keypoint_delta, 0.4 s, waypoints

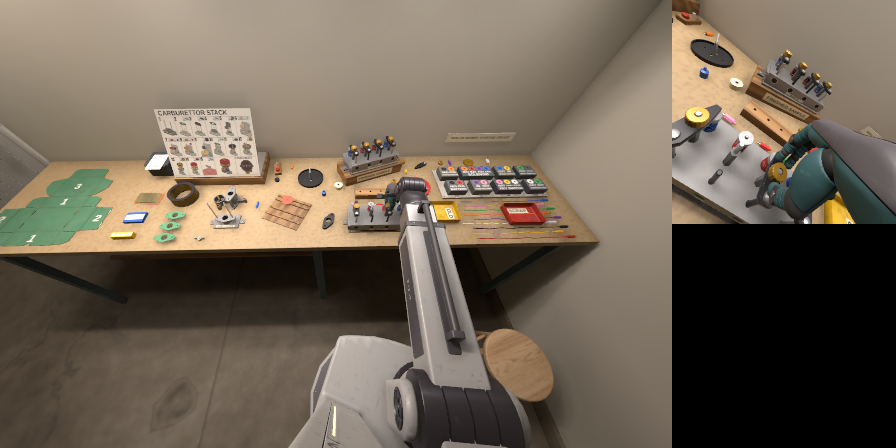R 219 702 594, 0 100 -2, 3 2 100, 27, tips 15 26 122, 24 69 123, 6 69 122, -8 30 75, -18 31 66. Base. Camera 1678, 0 82 58, 100 0 0

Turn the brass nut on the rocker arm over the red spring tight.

R501499500530500521465498486t500500500i500500500m500500500r500502503l500501503 B500500500
